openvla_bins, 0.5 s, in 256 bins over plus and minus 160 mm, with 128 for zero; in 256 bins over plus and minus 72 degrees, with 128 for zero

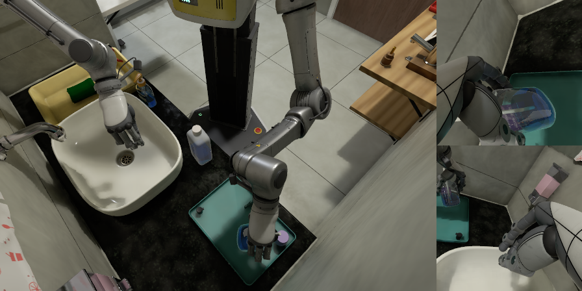R -228 -15 735, 18 64 75, 19 72 -66, 3, tips 17 41 134, 26 60 135, 7 60 135, -11 44 72. L 108 259 743, 11 49 86, 15 -87 48, 71, tips 11 -7 134, 25 -94 136, 7 -94 135, -12 -89 131. Base. Camera 856, -4 -52 -85

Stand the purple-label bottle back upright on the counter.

128 128 128 128 128 128 8 128 128 128 128 128 128 128 128 128 128 128 128 111 123 127 125 153 109 138 128 128 128 128 128 128 128 128 128 128 128 128 128 128 128
